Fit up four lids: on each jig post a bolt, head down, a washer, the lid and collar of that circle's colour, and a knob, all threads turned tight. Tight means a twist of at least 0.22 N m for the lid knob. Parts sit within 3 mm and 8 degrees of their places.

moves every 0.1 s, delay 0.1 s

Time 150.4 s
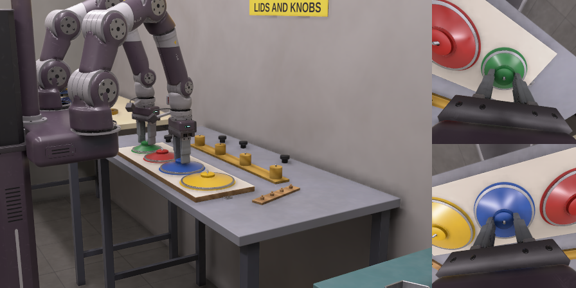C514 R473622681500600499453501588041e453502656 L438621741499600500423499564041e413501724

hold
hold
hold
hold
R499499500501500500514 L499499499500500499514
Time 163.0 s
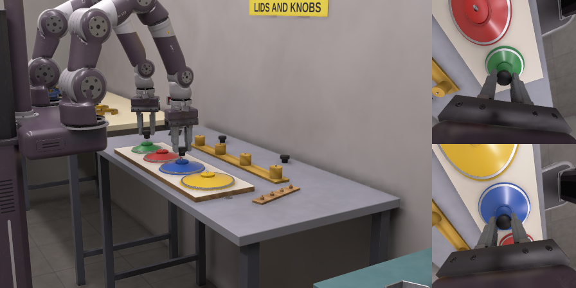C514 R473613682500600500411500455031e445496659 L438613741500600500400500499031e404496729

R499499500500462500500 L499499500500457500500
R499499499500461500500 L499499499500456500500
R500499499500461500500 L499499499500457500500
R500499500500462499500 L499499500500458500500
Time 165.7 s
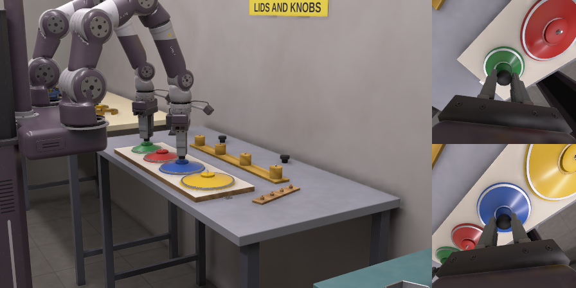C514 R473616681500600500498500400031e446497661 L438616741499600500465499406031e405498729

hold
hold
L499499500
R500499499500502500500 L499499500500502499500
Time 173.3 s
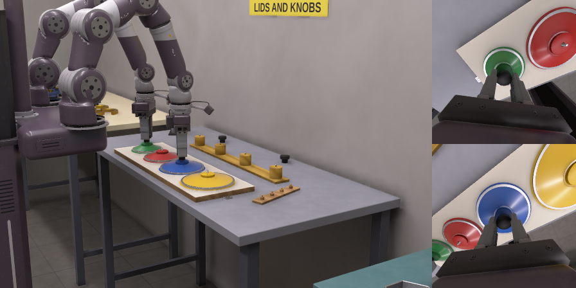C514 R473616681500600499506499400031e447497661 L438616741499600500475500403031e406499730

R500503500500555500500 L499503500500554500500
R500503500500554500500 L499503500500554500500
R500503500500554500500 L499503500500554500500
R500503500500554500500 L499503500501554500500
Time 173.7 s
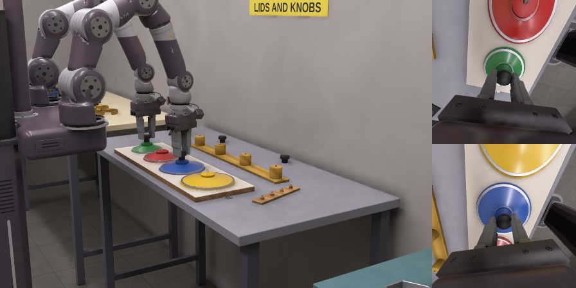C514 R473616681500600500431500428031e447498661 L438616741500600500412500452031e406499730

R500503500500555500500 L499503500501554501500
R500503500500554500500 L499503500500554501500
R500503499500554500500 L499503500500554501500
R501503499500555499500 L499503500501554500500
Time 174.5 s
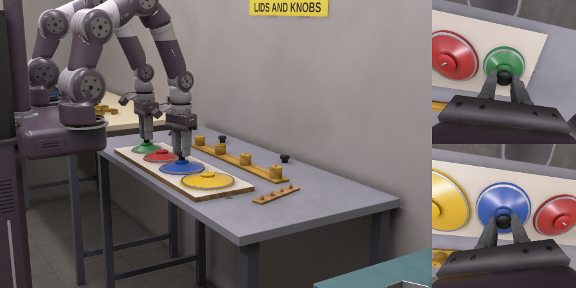C514 R473617682499600500433499574031e447498661 L438616741500600499459500591031e406499730

R500503498500554500500 L499502500501553500500
R500503498500555500500 L500502500501554500500
R500503498499554500500 L500502500500554500500
R500503498499554500500 L500502500500554500500
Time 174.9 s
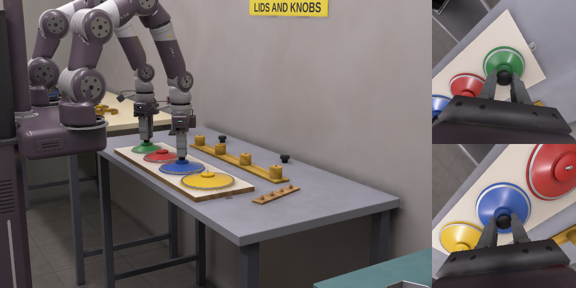C514 R473617682500600501509499600031e447498661 L438616741499600500539500592031e406499730

R499503498499554500500 L500502500501554500500
R499503498500554500500 L500502500501554499500
R499503498500554500500 L500502500500553499500
R499503498499555501500 L500502500500554500500
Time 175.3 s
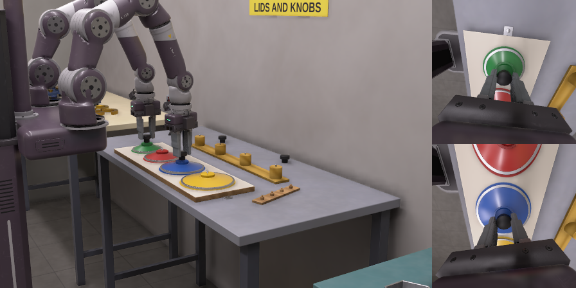C514 R473617682500600501578499562031e447498661 L438616741499600500594501534031e406499730

R499503498499555501500 L500502500500554500500
R499503499500555500500 L500502500500554499500
R498503499500554500500 L500502500500554499500
R498503499500550501500 L500502500501550500500
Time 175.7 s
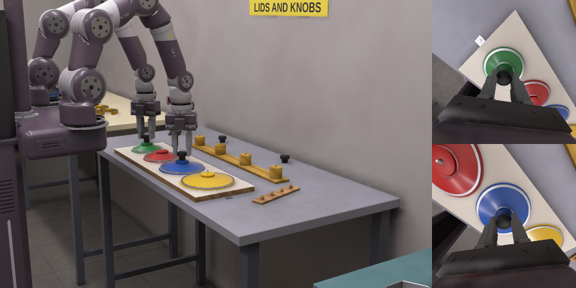C514 R473617682500600500599500483031e447498661 L438616741499600499589500454031e406499730

R499503499500532501500 L500502499501531500500
L499502500500511499500
L499502500
L500502500500500500500
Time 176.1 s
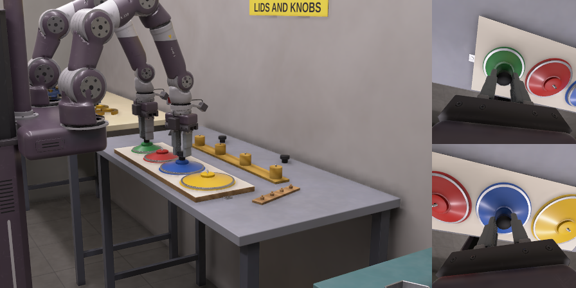C514 R473617682500600500580500440031e447498661 L438616741500600500558500418031e406499730

hold
R499502499500500500510 L500502500500500500510
R498501499500500500509 L499501500500500500509
R499498500500497500500 L499499500500496500500
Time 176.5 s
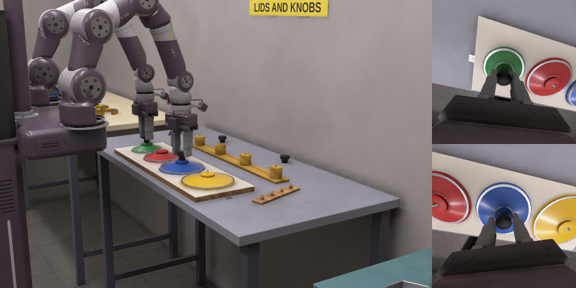C514 R473617681500600500580500440041e447498661 L438617741499600500557500418037e406499730

R499497500500478500500 L499497499500477500500
R499498500500457500500 L499498499500456500500
R499499500500448500500 L500499500500447500500
R499500500500447500500 L500500500500447500500
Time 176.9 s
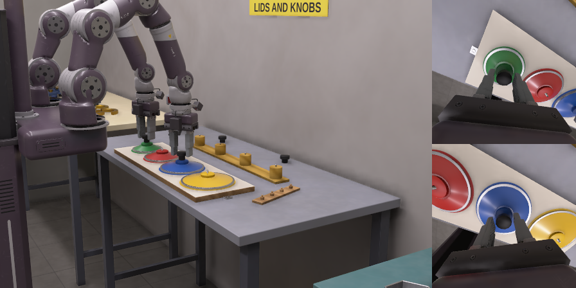C514 R473617681500600500595500470041e447497661 L438616741499600500582501443040e405499730

R499500499500446500500 L499500499500447500500
R500500499500446500500 L499500499500446500500
R500499500500446500500 L499499500500446500500
R499499500500447500500 L499499500500447500500
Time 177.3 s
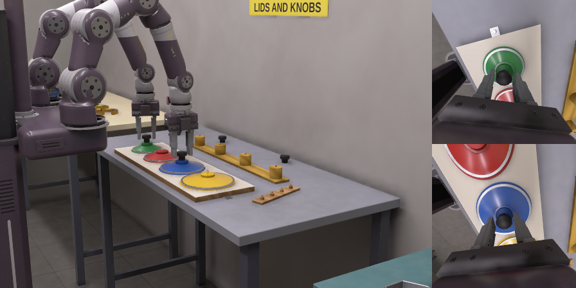C514 R473617681500600500587500550040e447498661 L438616741499600499598501521040e406499730

R499499500500447500500 L499499500500447500500
R499500499500447500500 L500500500500447500500
R499500499500446500500 L500500499500446500500
R499500500500446500500 L499499499500446500500
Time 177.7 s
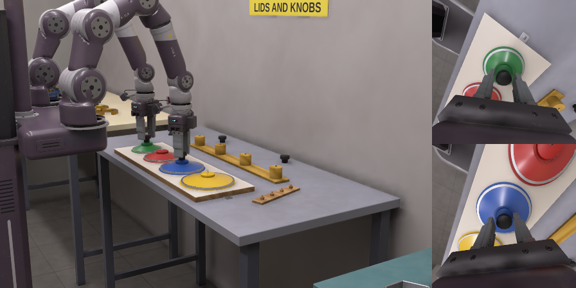C514 R473617681500600500523500597040e447498661 L438616742500600500552501586040e405499730

R499499500500447500500 L499499500500447500500
R500499500500446500500 L499499500500447500500
R500499500500446500500 L499500500500446500500
R499499499500447500500 L499500499500446500500
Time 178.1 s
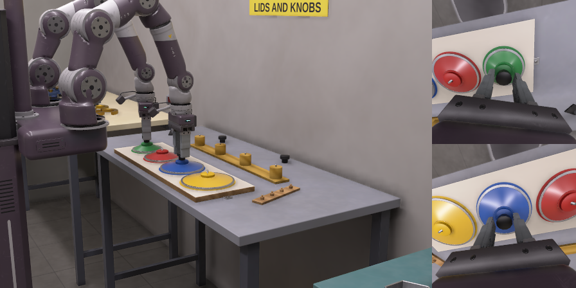C514 R473617682500600500444500583040e447498661 L438616741500600500472500596040e405499730

R499499499500446500500 L499499499500446500500
R499500500500446499500 L499499500500447500500
R499500500500447499500 L500499500500447500500
R499499500500447500500 L500499500500446499500
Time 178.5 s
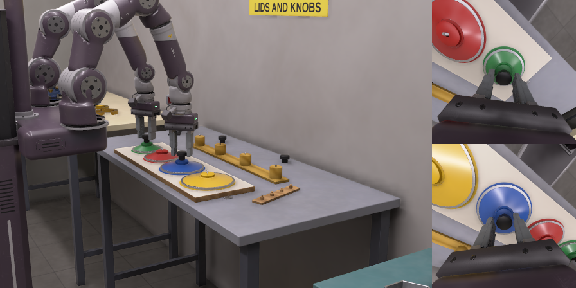C514 R473617682500600500401500515040e447498661 L438616741499600500411499545040e406499729

R500499499500446500500 L499500499500446499500
R500499499500446500500 L499500499500446500500
R499499500500446500500 L499499500500446500500
R499499500500447500500 L499499500500447500500
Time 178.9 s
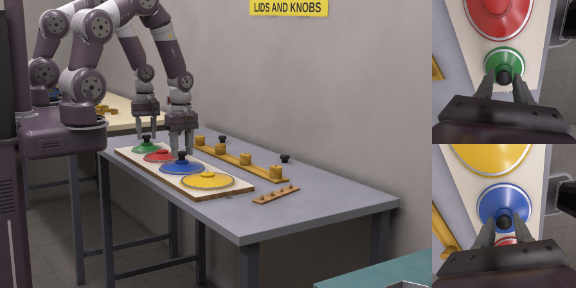C514 R473617681500600500422500438040e447498661 L438617741499600500407499464040e406499729

R499500500500447500500 L499499500500447499500
R500500500500447499500 L500499499500447499500
R500499499500447499500 L500499499500447500500
R499499499500450500500 L499500500500450500500
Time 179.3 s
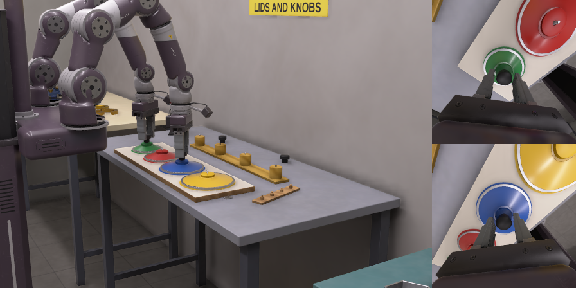C514 R473617682500600500491500400040e447498661 L438616741500600500462500408040e405499729

R499499500500469500500 L499500500500469500500
R499499500500490500500 L499499500500490500500
hold
R499499499500500500485 L499499499500500500485
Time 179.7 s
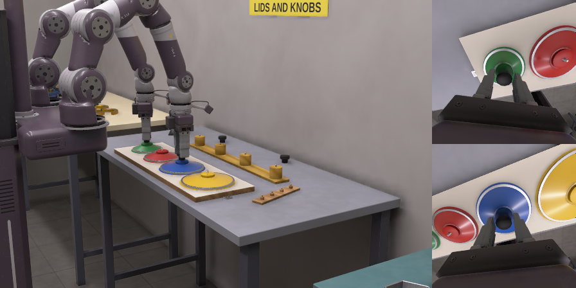C514 R473617682500600500539500408040e447497661 L438616742499600500509500400040e406499730

hold
R500500500
hold
R500500500501504500500 L500500499500504500492
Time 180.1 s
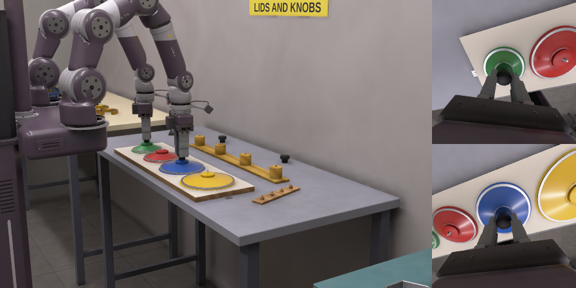C514 R473617681500600499539499408031e447497661 L438616741499600500509500400031e405499729

R499501500501523500492 L500501499500523500500
R499502500500544500500 L500501500500544500500
R500502500500553500500 L499502500499553500500
R500503500500554500500 L499503500499554500500
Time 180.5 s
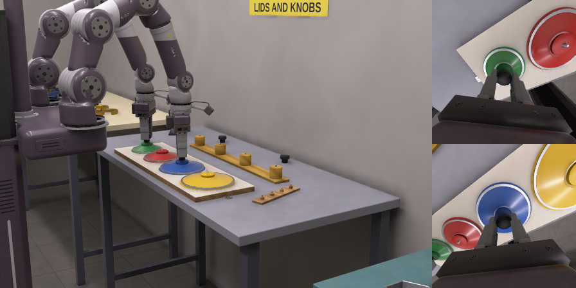C514 R473617681500600500506500400031e447498661 L438616741499600500475500403031e406499729

R500503500500554499500 L499503499500554500500
R500503500500555499500 L499503499500555500500
R500503500500554500500 L499503499500554500500
R501503499500554500500 L499503500500554501500
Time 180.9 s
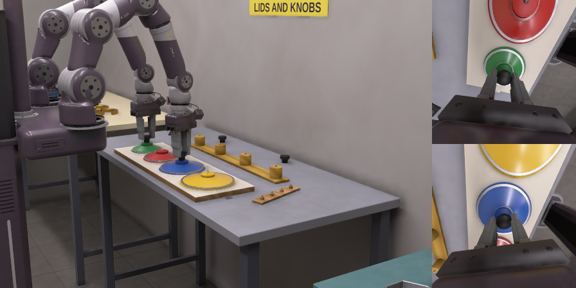C514 R473617682500600500431500428031e447498661 L438616741500600500412500452031e406499730

R501503499500554500500 L499503500500554501500
R500503499500554500500 L499503500500554501500
R500503499499555499500 L499503500501555501500
R500503499499554500500 L499503500501554500500
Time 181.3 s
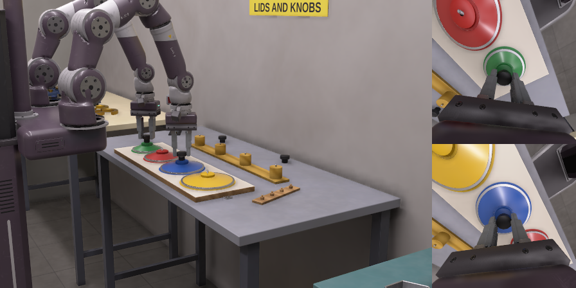C514 R473617682499600501400499501031e447498661 L438617741500600500405500532031e406499730

R500503499499554500500 L499503500500554500500
R500503498499554500500 L499503500500554501500
R500503498499554500500 L499503500501554501500
R500503498500554500500 L499503500501554500500
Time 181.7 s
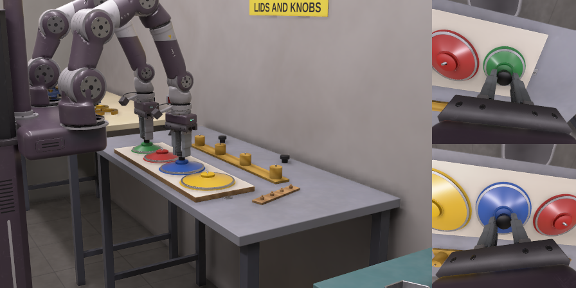C514 R473617682500600500433500574031e447498661 L438617741500600499459501591031e406499730

R500503498499554500500 L499503500501554500500
R499503498499554500500 L499503500501554500500
R499503498499554500500 L499503501500554500500
R499503498499554500500 L500503501500554500500
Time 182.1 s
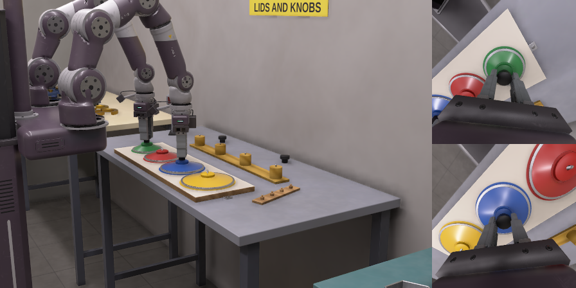C514 R473617682500600501509499600031e447498661 L438617741500600500539500592031e406499730

R499503498499554501500 L500503500501554500500
R499503498500554501500 L500503500501554500500
R499503498500555500500 L500502500501555499500
R499503499499554500500 L500502500500554499500
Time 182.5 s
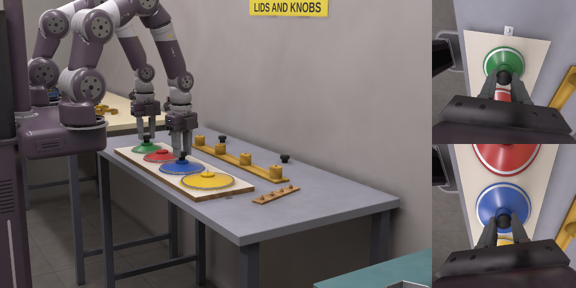C514 R473617682500600501579500561031e448498661 L438617741499600499594501535031e406499730

R499503499499554501500 L500502500500554500500
R499503499500554501500 L500502500500554500500
R499503499500554500500 L500502500500554499500
R498503499500551500500 L500502500500551499500
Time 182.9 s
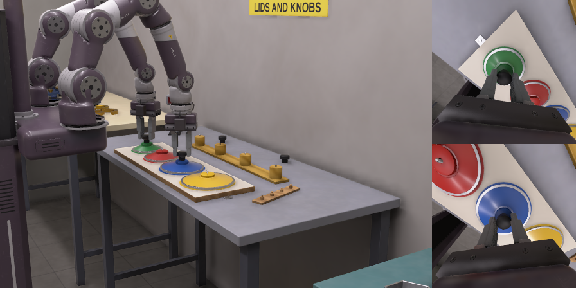C514 R473617682500600500599500484031e448498661 L438617741499600500589501455031e406499730

R499503500500532500500 L500502500500532499500
L500502500500511500500
hold
hold
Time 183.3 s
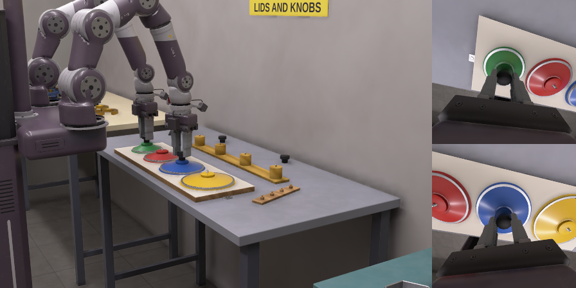C514 R473617681500600500580500440031e447498661 L438617741499600500558500418031e406499730

R499501500500500500510 L500501500500500499510
R499500500500497500509 L500500500500497499509
R499500500500478500500 L500499500500478500500
R499499499500457500500 L499498499500457500500
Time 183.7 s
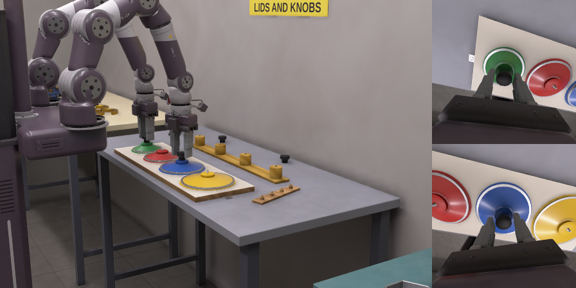C514 R473617682500600500581500441040e447498661 L438617742500600500559500419040e406499730

R499498499500448500500 L499499499500448500500
R499499500500446500500 L499500499500446500500
R499500500500446500500 L499500500500446500500
R499500499500447500500 L499499500500447500500
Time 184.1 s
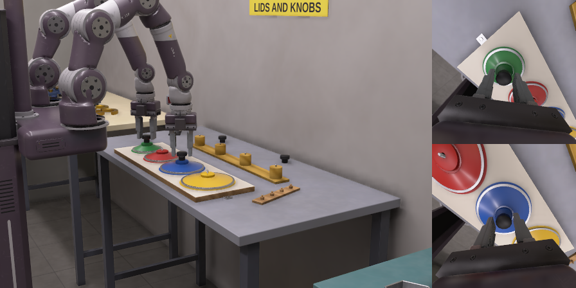C514 R473617682500600500599500511040e447498661 L438617741499600500598501480040e406499730

R499499499500447500500 L499499500500446500500
R500499500500446500500 L499499499500446500500
R500499500500446500500 L500500499500447500500
R499499500500446500500 L500500500500446500500
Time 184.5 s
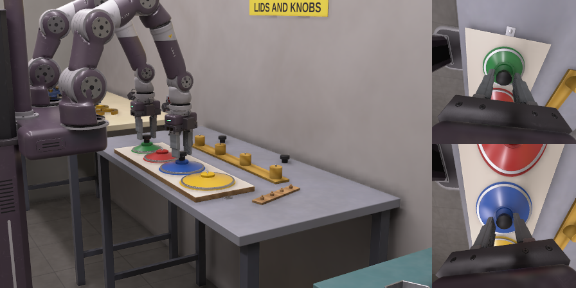C514 R473617681500600500560500580040e447497661 L438617741499600500582501558040e406499730

R499500500500447500500 L499499500500447500500
R499500500500446500500 L499499500500446500500
R499499499500446500500 L499500499500446500500
R499499499500447500500 L499500499500446500500
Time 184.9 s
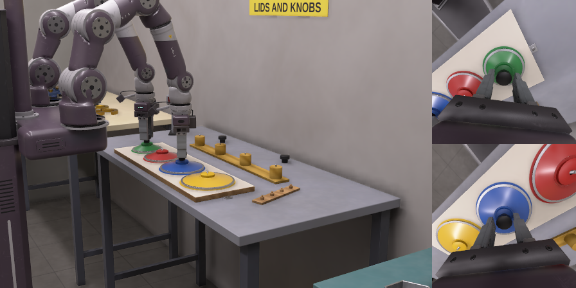C514 R473617682500600500482500598040e447498661 L438617741499600500513500599040e406499730

R499500500499447500500 L499499500500447500500
R500500500499446500500 L500499500500447500500
R500499500500447500500 L500499500500447499500
R499499499500447500500 L499500499500446499500
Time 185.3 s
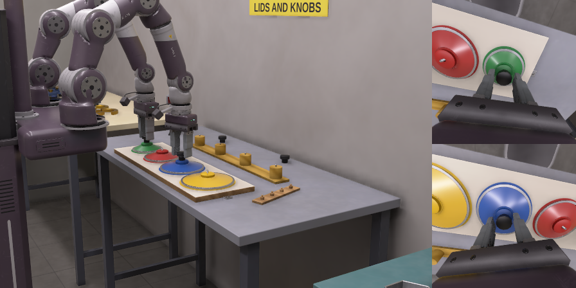C514 R473617682500600500416500554040e447498662 L438617741499600500436499577040e406499730

R499499499500447500500 L499500499500447500500
R499499500500446500500 L499499500500446500500
R499500500500446500500 L499499500500446500500
R499500500500446500500 L499499500500446500500
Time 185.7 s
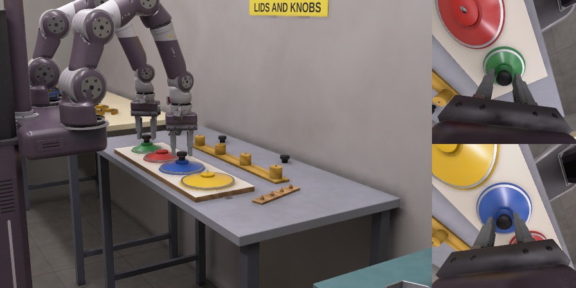C514 R473617682500600500403500475040e447497661 L438617741499600500400499506040e406499729

R499499499500447500500 L500499500500447499500
R500499499500446500500 L500499499500447499500
R500499500500447500500 L499500499500447500500
R499499500501447500500 L499500500500447500500
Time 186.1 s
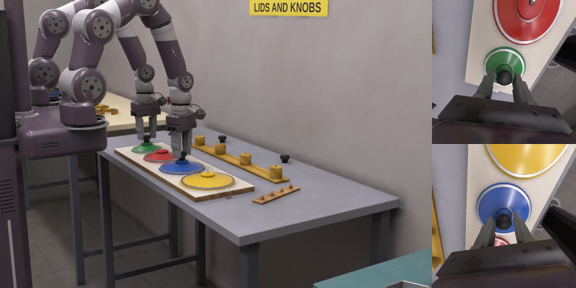C514 R473617681499600499453499412040e448498662 L438617741500600500428500431040e406499729

R499499500501446500500 L499499500500446500500
R499500499500450499500 L499499499500450500500
R499500499500470499500 L499499499500470500500
R499499500500490500500 L499499500500490500500
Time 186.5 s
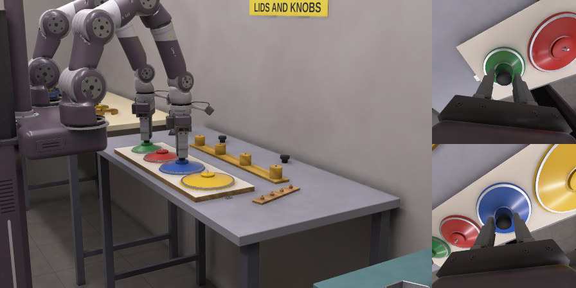C514 R473617681500600500531500405040e447497661 L438617741499600500500500400040e406499730

hold
R500499500500500500485 L500500500500500499485
hold
R499500499
